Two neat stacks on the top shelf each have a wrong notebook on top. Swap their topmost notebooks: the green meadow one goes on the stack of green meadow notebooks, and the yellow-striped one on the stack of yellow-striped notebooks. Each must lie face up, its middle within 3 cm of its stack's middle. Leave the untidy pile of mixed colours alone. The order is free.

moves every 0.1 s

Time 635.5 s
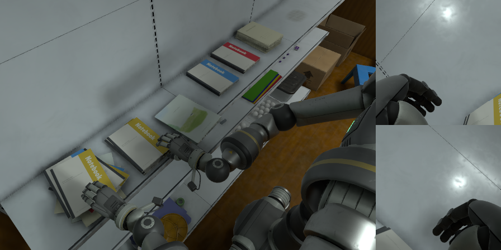C552 R482676366439567543444426536045t512511605i518568605m504568605r489569602l477571592e582663392 L440669320443573537561568460060t512497604i517425605m503425605r489424602l477423591e522630232

R532471521497501497500t500490500i500509500m500509500r500509500l500507498e513491537
R533477525497501497500i500506500m500506500r500506500l500504499e519496534
R532481527497501497500l500503499e522498532
R530484527497501497500e522498529
R523490521497501497500
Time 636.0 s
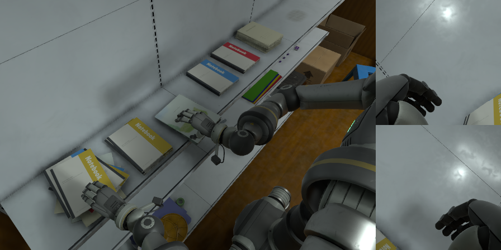C552 R500664379444573540440431541064t512501605i518577606m503577605r489578602l477579590e592660411 L440669320443573537561568460060t512497604i517425605m503425605r489424602l477423591e522630232

R514495513
R506498505
hold
hold
hold
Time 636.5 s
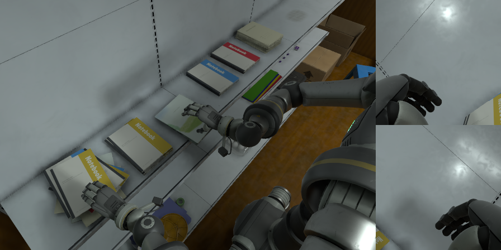C552 R504662382445574539439433543064t512500605i518577606m503577605r489578602l477579590e595660414 L440669320443573537561568460060t512497604i517425605m503425605r489424602l477423591e522630232

hold
hold
hold
hold
hold
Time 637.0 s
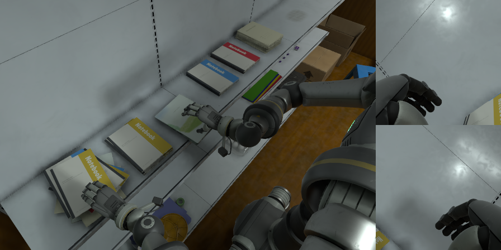C552 R504662382445574539440433543064t512500605i518577606m503577605r489578602l477579590e595661414 L440669320443573537561568460060t512497604i517425605m503425605r489424602l477423591e522630232

done
